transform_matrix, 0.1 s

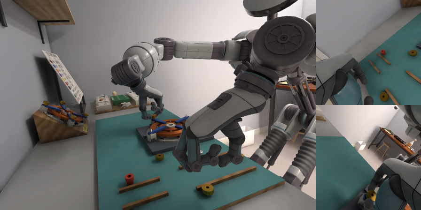R 715 -90 66, -4 0 -100, -91 -41 4, 9, tips 24 37 133, 27 77 136, 9 55 78. L 737 358 88, 0 0 -100, -99 16 0, 19, tips 24 -31 133, 25 -86 135, 9 -54 93. Base. Camera 922 626 313, -30 -92 -25, -94 33 -9
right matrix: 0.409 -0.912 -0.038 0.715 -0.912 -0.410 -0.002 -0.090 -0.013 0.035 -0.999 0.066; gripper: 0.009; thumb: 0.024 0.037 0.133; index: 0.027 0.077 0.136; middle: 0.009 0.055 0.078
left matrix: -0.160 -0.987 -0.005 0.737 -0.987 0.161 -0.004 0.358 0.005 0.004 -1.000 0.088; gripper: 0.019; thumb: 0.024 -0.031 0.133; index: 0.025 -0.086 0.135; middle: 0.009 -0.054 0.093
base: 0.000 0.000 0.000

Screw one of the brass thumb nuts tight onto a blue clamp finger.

right matrix: -0.110 -0.993 -0.040 0.716 -0.994 0.110 0.023 -0.089 -0.018 0.042 -0.999 0.066; gripper: 0.000; thumb: 0.025 0.044 0.130; index: 0.028 0.068 0.132
left matrix: -0.161 -0.987 -0.006 0.737 -0.987 0.161 -0.003 0.358 0.004 0.005 -1.000 0.088; thumb: 0.024 -0.030 0.134; index: 0.026 -0.086 0.135
